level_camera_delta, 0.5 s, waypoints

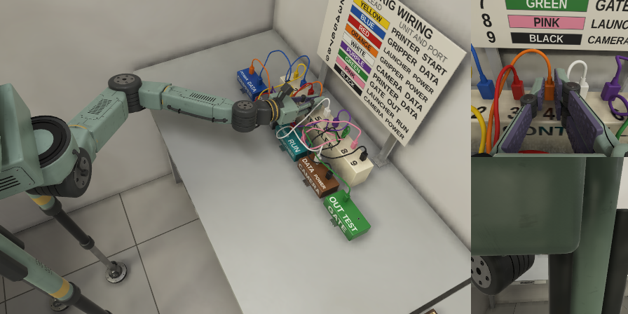R 242 781 755, 89 18 42, 43 -2 -90, 13. Base. Camera 896, 0 82 57, 100 0 0

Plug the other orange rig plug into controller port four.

R501499500499500503487 B500500500
